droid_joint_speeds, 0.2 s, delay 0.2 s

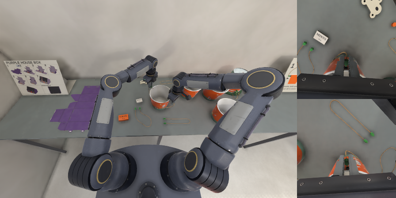R joints 22 44 37 101 -55 60 -1, 472 -180 139, -1 0 -100, -71 70 0, 10. L joints -8 79 44 40 -63 84 -95, 632 -17 142, 0 0 -100, 71 -70 0, 10. Torso joints 574. Base. Head 0 54. Camera 47 -1 777, 58 0 -81, 0 -100 0

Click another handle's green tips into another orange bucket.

[-0.04, 0.03, 0.00, -0.05, 0.01, 0.02, 0.01, 1.00, 0.00, -0.01, 0.00, 0.06, 0.00, -0.02, 0.05, 1.00, 0.000, 0.000, 0.000, 0.00, 0.00, 0.00]
